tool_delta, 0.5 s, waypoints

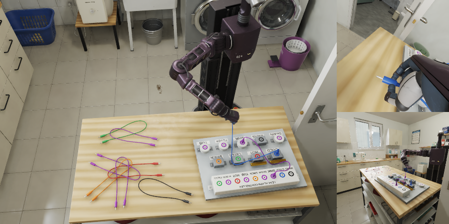R 304 1353 980, 1 99 17, 100 0 -5, 0, tips 14 30 89, 16 47 92, 6 37 53, -9 36 47, -18 35 43. Base. Camera 1427, -2 79 61, 100 3 0

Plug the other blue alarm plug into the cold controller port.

R511508399497467527500t503515492i503484489m500500500r500500500l500499501 B500500500
